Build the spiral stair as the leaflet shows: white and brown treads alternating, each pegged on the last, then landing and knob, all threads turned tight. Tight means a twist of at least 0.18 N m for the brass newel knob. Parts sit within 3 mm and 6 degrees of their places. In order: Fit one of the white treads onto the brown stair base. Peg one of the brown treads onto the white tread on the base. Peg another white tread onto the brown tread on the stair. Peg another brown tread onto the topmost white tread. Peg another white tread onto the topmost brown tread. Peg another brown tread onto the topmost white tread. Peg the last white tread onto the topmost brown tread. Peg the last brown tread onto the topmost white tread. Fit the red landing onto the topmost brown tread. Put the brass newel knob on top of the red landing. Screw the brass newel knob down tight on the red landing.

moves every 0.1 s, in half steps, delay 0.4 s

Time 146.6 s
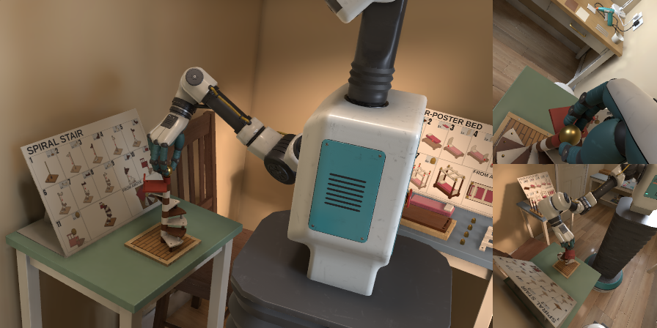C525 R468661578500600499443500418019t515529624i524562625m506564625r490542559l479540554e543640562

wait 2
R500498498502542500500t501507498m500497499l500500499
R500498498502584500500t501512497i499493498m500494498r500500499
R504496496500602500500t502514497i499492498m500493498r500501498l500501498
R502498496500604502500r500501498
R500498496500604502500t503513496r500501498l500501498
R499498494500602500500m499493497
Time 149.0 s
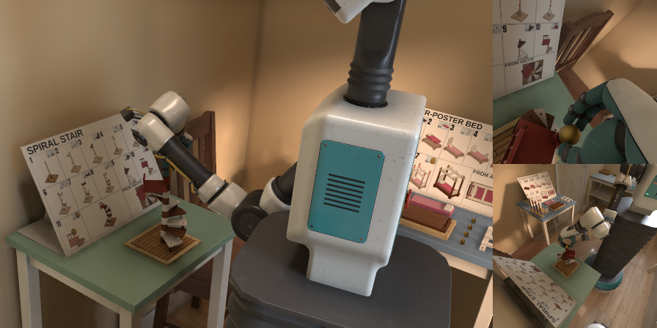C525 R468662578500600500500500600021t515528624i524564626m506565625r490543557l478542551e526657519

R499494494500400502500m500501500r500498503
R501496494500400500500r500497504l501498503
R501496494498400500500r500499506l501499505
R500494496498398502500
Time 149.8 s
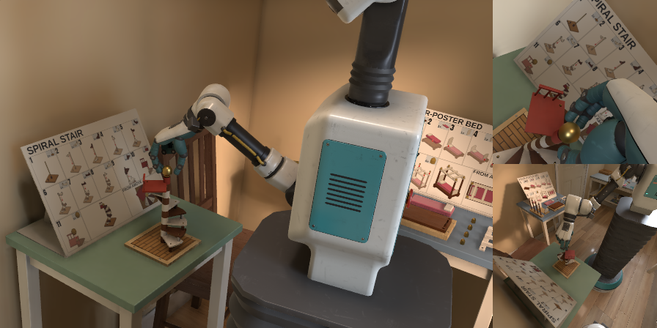C525 R469662578501600501401501513029t515525624i524569626m506568625r490539562l478539556e558652553

R498494496498422502500
R499494494498460502500
R502496496500490500500
Rt500501500i500498500m500498500
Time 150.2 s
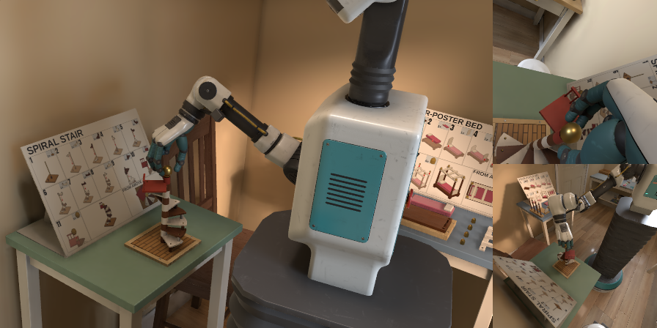C525 R469662578500600500424501435029t515525624i524569626m506569625r490540566l478539559e548641562

Rt500504500i500495500m500494500
Rt500504500i500495500
Rt500504500i500494500m500499499
Rt500504500i500494500
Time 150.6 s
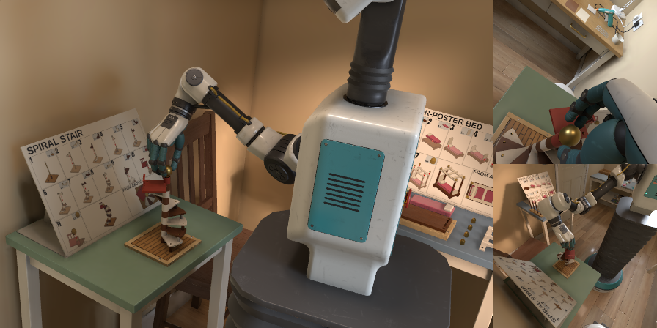C525 R468662577500600499444499417029t515525624i524569626m507569626r490540566l479539560e543640562

Rt499500500i500499500m499498499
Rt500505499i499497499m499495499r500500499l500500499
Rt501510497i499495497m500493498r500500497l500500497
Ri499495498
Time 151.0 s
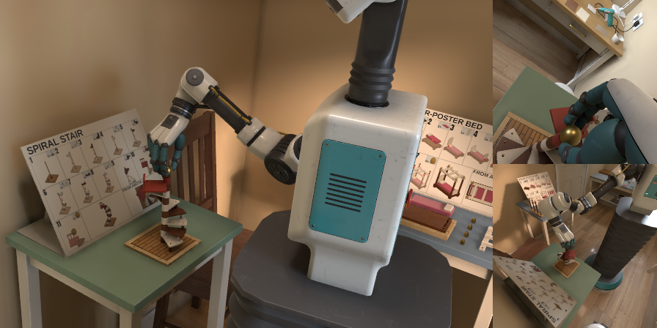C525 R468662577500600499443500418021t515528624i524563626m507566626r490540566l479539560e543640562

R500498498500528500500t501510497i499494498r500500497l501500497
R500498498502570500500r500500497
R504498498502596500500t501511497m499493498r500500497l501501498
R504498498500606500500t501512497i499493498r500500497l500500498
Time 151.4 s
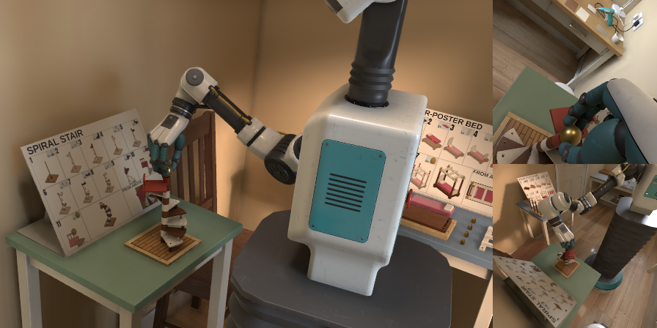C525 R468662578500600499443500418019t515529624i524562625m506564625r490540565l479539558e543640562

R500496498500588502500t501514496i499492498m499492497r500500497l500500498
R498498496500562502500l500500498
R498498496500542500500r500501498l500501498
R500498496500536498500
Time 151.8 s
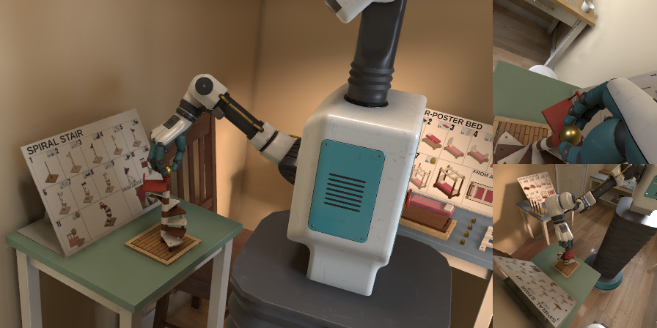C525 R468662578500600500415500447018t515529624i524562625m507564625r490540561l479540555e554643562

R500498496500534500500
R500498498502534500500r499501499l500501499
R502498498502546498500
R500498498500570498500
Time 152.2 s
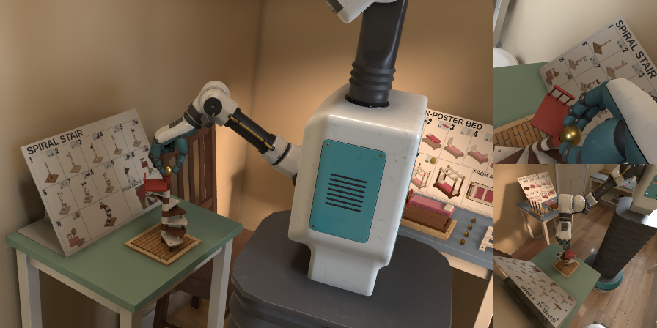C525 R468662578500600499400500497018t515530624i524561625m506564625r490540558l479540552e560649557

R500498496500588500500r500502499
R500498496500596500500
R500498496500598498500
R500500496500600498500
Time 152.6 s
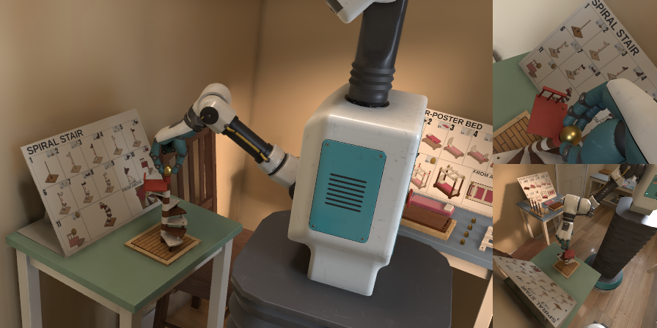C525 R469661578500600500404500528018t515530624i524561625m506564625r490541557l478541551e555656547

R500498498502596496500t502510497i499495498m500494498
R502498498502564496500t501504499i499498499m500498499
R502498498502516498500t500499500i500501500m500501500
R504498498500460500500t500497500i500503500m500504500
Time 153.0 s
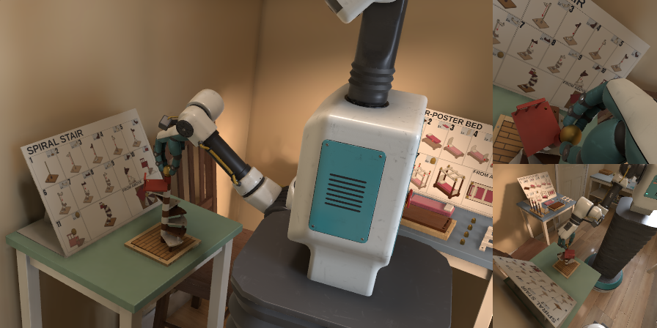C525 R468662578499600499444500583018t515530624i524561625m506564625r490543556l478541551e537661526

R504498498500418500500t499496500i500504500m500504500
R502496498500400500500
R500496498500398500500t500499500
R498494496500398500500t500501500
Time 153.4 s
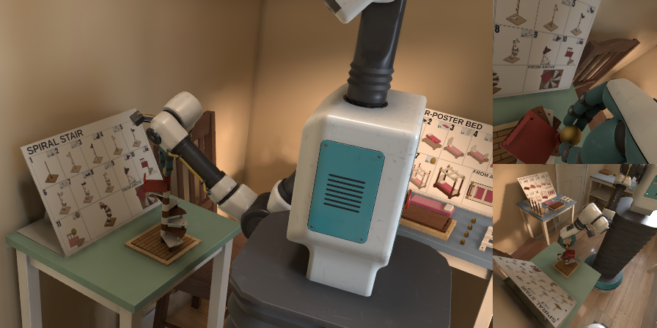C525 R468662578500600500473500596021t515528624i524563625m506565625r490543556l478541551e533660522

R499494494500402502500t500501500
R499496494500400502500
R500496496498394502500
R500494496498392502500
